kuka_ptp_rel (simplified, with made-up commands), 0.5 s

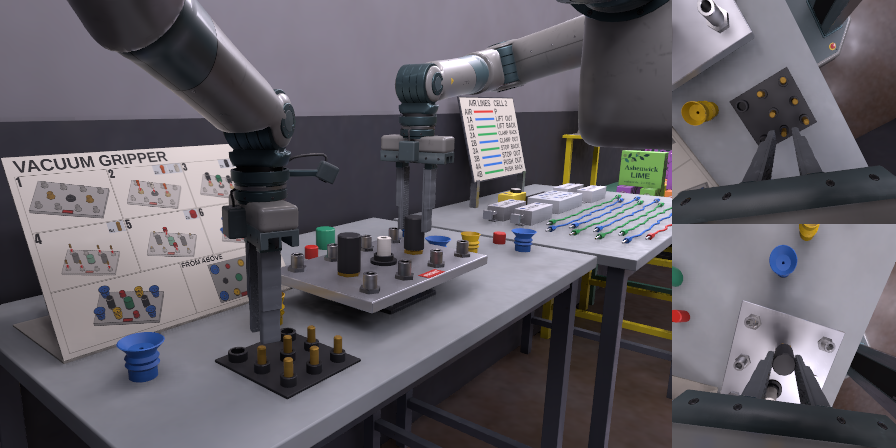R joints 81 26 -99 120 -104 83 -4, 468 -64 118, 0 0 -100, -99 -16 0, 37. L joints 90 70 -123 131 66 -65 -46, 395 371 63, 0 0 -100, -93 37 0, 30. Torso joints 820. Base. Camera -118 797 340, 66 -72 -21, -74 -68 0

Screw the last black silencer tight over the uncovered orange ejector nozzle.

R: PTP_REL {A1 -4.16, A2 0.41, A3 4.70, A4 -0.01, A5 -1.80, A6 4.20, A7 55.62}
R: GRIP(0.0)
L: PTP_REL {A1 -0.19, A2 -0.11, A3 -0.06, A4 -0.06, A5 -0.24, A6 0.13, A7 0.17}
SET_torso({t1 1.7})
